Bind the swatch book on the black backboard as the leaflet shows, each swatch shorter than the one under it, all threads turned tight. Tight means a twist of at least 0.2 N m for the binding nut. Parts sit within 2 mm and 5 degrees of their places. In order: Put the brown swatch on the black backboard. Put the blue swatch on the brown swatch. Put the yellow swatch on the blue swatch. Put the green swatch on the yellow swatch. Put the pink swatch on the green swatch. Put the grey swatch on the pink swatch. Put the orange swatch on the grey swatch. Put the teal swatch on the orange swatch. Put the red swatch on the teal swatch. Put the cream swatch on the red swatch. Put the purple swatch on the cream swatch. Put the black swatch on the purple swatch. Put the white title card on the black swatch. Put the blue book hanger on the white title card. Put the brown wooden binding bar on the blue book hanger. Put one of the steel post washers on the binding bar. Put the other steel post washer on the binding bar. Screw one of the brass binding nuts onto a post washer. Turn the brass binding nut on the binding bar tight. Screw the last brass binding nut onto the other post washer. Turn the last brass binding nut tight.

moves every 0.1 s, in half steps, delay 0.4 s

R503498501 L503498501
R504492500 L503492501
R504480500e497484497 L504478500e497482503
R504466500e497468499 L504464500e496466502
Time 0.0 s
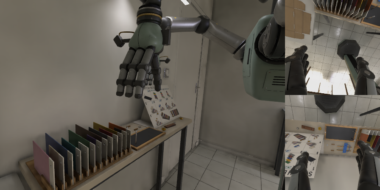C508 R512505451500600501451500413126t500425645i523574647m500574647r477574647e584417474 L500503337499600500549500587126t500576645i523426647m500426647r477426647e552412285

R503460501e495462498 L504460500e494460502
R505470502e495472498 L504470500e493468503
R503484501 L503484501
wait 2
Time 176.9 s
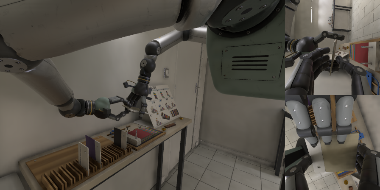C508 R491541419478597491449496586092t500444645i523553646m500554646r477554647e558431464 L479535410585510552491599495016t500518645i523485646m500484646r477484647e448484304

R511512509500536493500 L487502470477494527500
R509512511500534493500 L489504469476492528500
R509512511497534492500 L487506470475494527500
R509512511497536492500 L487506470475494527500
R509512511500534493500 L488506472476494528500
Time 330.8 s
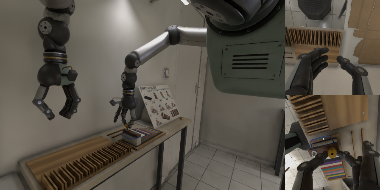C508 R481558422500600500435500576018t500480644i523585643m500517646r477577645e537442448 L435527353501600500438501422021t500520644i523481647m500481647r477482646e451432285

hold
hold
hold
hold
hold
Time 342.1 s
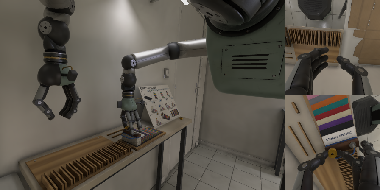C508 R481560421500600500554500416019t500481644i523580644m500517647r477579645e540461454 L435527353501600500438501422021t500520644i523481647m500481647r477482646e451432285

R503496501500588500500
R504498499500588500500
R504496499500590500500
R504496499500590500500
R503496501500590500500
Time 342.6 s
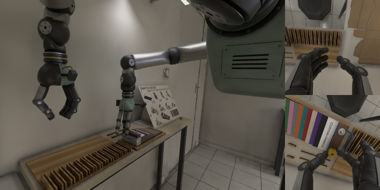C508 R481560422501600500472500404019t500481645i523578645m500517647r477579645e542468455 L435527353501600500438501422021t500520644i523481647m500481647r477482646e451432285

R503496501500590500500
R503496501500588500500
R503498498500588500500
R502496499500590500500
R502496499500582500500
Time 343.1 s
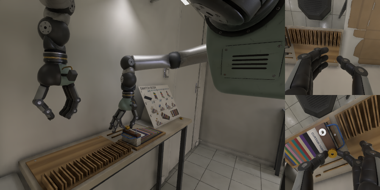C508 R481560421500600499410500457019t500481645i523578645m500517647r477579645e543474455 L435527353501600500438501422021t500520644i523481647m500481647r477482646e451432285

R503496501500552500500
R503496501500518500500
hold
R502496499500500500500
Rt500513495m500480492e496490498
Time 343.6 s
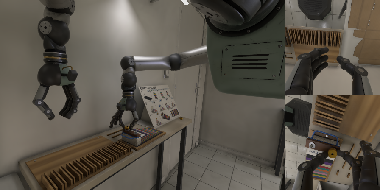C508 R481561421500600499407500537019t500481645i523578645m500517647r477579645e544476455 L435527353501600500438501422021t500520644i523481647m500481647r477482646e451432285

R503496498500498500500t500504499m500493498e493484497
R503496498502496499500t500499500m500501500e492482496
R504496499502496499500e492484496
R503496501500496500500t500499500e493484497
R503494501500494500500t500499500m500500499e497484499
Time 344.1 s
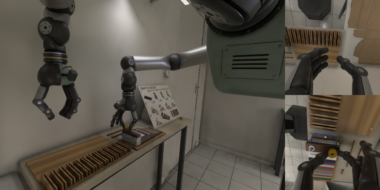C508 R481561422500600499410500544019t500481645i523578645m500518647r477579645e544475455 L435527353501600500438501422021t500520644i523481647m500481647r477482646e451432285

R503492501500486500500t500497500m500502500e493478497
R502494499498450501500t500495500i500508496m500505500r500508496e491456497
R504498499498408501500t500494500i500514492r500514492
R504498499501388502500t500497500i500517490m500503500r500514492
R504498499501384502500t500499500i500513491r500511492e490468492
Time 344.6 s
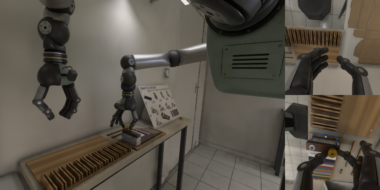C508 R481560421500600500409500541024t500479645i523578645m500520647r477579645e542470455 L435527353501600500438501422021t500520644i523481647m500481647r477482646e451432285

R503498501500382500500t500501500i500512491r500509493
R503498501500386500500r500505496
R503498501498386501500i500506495
R503498501498384501500r500504496e491468487
R504498499500384500500r500504496
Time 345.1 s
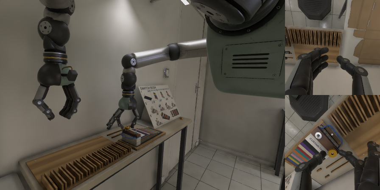C508 R481559421500600500408500461033t500474645i523594636m500524647r477594636e541460454 L435527353501600500438501422021t500520644i523481647m500481647r477482646e451432285

R504498499501384502500r500504496
R503498501498386501500r500507494e492466484
R504498499498382501500
R503498501500382500500r500504496
R503498501501386502500r500502498
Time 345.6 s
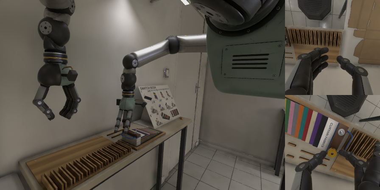C508 R481559421500600500492500400032t500474645i523602629m500524647r477597634e539452452 L435527353501600500438501422021t500520644i523481647m500481647r477482646e451432285

R503498501499384503500e489466473
R506498501498384501500
R504498499500386500500
R503498501500392500500e493486483
R501498502498390501500e499500498
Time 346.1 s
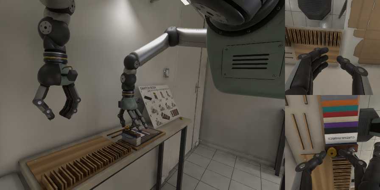C508 R481559421500600500585500447032t500474645i523602629m500524647r477602630e536442447 L435527353501600500438501422021t500520644i523481647m500481647r477482646e451432285

R503498501498388501500e499500498
R503498501499392503500e497506499
R503498501501392502500e499508503
R503500501500390500500e498502497
R503500501500390500500e497502495
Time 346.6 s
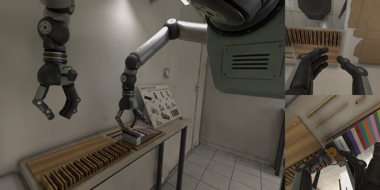C508 R481559421501600500587500550032t500474645i523602629m500524647r477603629e535436442 L435527353501600500438501422021t500520644i523481647m500481647r477482646e451432285

R502498499498386501500
R502498499498386501500
R503496501500416500500
R504498499500462500500
hold
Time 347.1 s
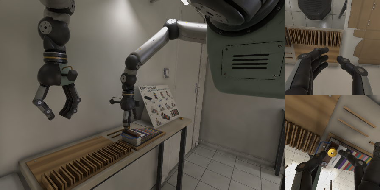C508 R481559421500600500501500600032t500474645i523602629m500524647r477603629e534436441 L435527353501600500438501422021t500520644i523481647m500481647r477482646e451432285

hold
Rt500503500m500497500
R504502502t500506500m500494500
R504506502
Rt500506500m500494500
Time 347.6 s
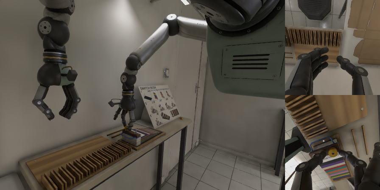C508 R481559421500600500444500583032t500474645i523602629m500524647r477603629e533432437 L435527353501600500438501422021t500520644i523481647m500481647r477482646e451432285

Rt500503499m500495498r500499500
R503498501501508502500t500511496i500496503m500482493r500496504
R503498501500522500500t500519491i500494505m500470485r500494505
R503498501500552500500t500521490i500494505m500469484r500494505
R503498501500578500500t500521491i500494505m500468484r500493506
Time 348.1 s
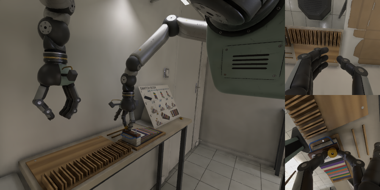C508 R481560422500600500445500583023t500479645i523602629m500520647r477603629e533433437 L435527353501600500438501422021t500520644i523481647m500481647r477482646e451432285

R503498501500586500500t500522490i500494505m500468483r500494504
R503496501500590500500i500493505m500467483r500497502
R503496501500588500500i500493504r500497502
R501498502500590500500i500493504
R501498502500590500500i500493504
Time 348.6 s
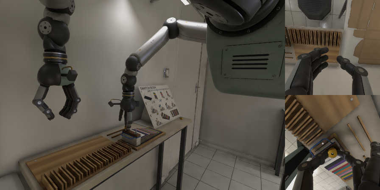C508 R481560422500600500478500597019t500481644i523596634m500518646r477593637e534436441 L435527353501600500438501422021t500520644i523481647m500481647r477482646e451432285

R503498501500590500500i500493504
R503498501500588500500i500493504
R501496502500588500500i500494503
R503496501500590500500
R503498501500588500500
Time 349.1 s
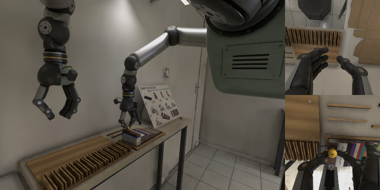C508 R481561421500600500558500581019t500481644i523586641m500517646r477587641e536443447 L435527353501600500438501422021t500520644i523481647m500481647r477482646e451432285

R503498501502588499500
R503496501502590499500
R503498501500590500500
R504498499500588500500
R504496499500588500500
